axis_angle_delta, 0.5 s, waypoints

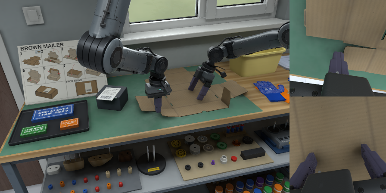R 319 -23 820, -4 42 -91, 100 9 0, 94. L 195 193 835, 0 1 -100, 9 -100 -1, 0. Base. Camera -637 348 1376, 87 -10 -49, -15 -99 -6

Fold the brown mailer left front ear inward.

right position: -0.1 0.0 -0.4; rotation: 0.18 -0.97 -0.19 0.1; gripper: 9.4
left position: 0.1 -0.9 -0.5; rotation: -0.74 -0.64 -0.21 0.1; gripper: 0.1
base: 0.0 0.0 0.0
